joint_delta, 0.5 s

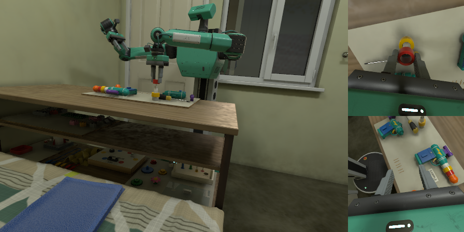R joints 66 67 -46 101 123 -88 -52, 542 -318 1035, 0 71 -70, 100 -2 -2, 54. L joints 87 18 -87 78 87 -92 54, 660 42 872, -1 0 -100, -10 -99 0, 34. Torso joints 532. Camera 1447 623 921, -84 -49 -23, -52 85 8

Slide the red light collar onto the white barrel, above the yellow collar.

R499500500499500500499500 L492499483499496520500495
